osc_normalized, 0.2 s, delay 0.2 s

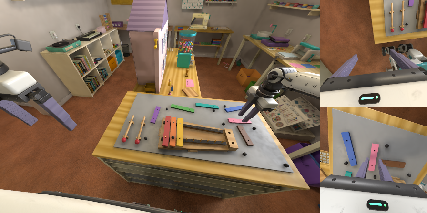R 579 -404 57, -1 0 -100, -100 -9 1, 36. L 293 373 259, 0 0 -100, 0 -100 0, 128. Base. Head 8 47. Camera 150 10 534, 68 9 -73, 13 -99 0

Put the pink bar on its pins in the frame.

[0.000, 0.000, 0.000, 0.004, 0.003, -0.005, 0.44, 0.000, 0.000, 0.000, 0.000, 0.000, 0.000, -1.00, 0.000, 0.000, 0.000, 0.000, 0.000]
